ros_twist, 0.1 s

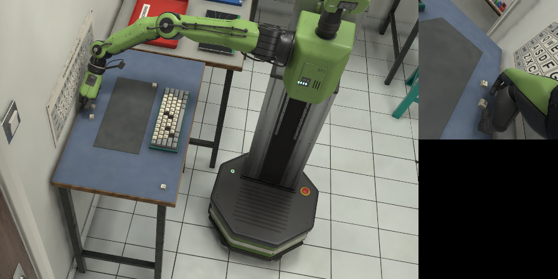R 196 -760 13, -1 -16 -99, 100 -1 -1, 21, tips 17 22 106, 17 72 108, 6 44 74, -10 41 66. Base. Camera 1375 -138 1517, -61 -8 -79, -26 96 10

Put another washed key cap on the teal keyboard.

twist: {linear: {x: 0.001, y: 0.011, z: -0.020}, angular: {x: 0.00, y: 0.00, z: 0.00}}
gripper: {position: 0.016}
thumb: {thumb_x: 0.000, thumb_y: 0.025, thumb_z: 0.000}
index: {index_x: 0.000, index_y: -0.024, index_z: -0.005}
middle: {middle_x: 0.000, middle_y: 0.000, middle_z: 0.000}
ring: {ring_x: 0.000, ring_y: 0.000, ring_z: 0.000}
cmd_vel: {linear: {x: 0.000, y: 0.000}, angular: {z: 0.00}}
